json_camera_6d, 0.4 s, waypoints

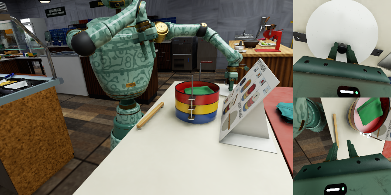R 18 -201 818, 27 90 34, 91 -11 -41, 30. L 574 -63 1152, 7 92 38, -28 38 -88, 27. Base. Camera 446, -7 -92 -38
{"right": {"position": [0.018, -0.201, 0.818], "rotation": [0.329, -0.420, 0.846, 0.906, -0.113, -0.408], "gripper": 0.030}, "left": {"position": [0.574, -0.063, 1.152], "rotation": [0.958, 0.040, -0.282, -0.276, 0.381, -0.883], "gripper": 0.027}, "base": [0.000, 0.000, 0.000]}

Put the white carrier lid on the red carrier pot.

{"right": {"position": [0.017, -0.202, 0.818], "rotation": [0.329, -0.420, 0.846, 0.906, -0.113, -0.408], "gripper": 0.030}, "left": {"position": [0.569, -0.123, 1.127], "rotation": [0.958, 0.037, -0.283, -0.276, 0.380, -0.883], "gripper": 0.017}, "base": [0.000, 0.000, 0.000]}
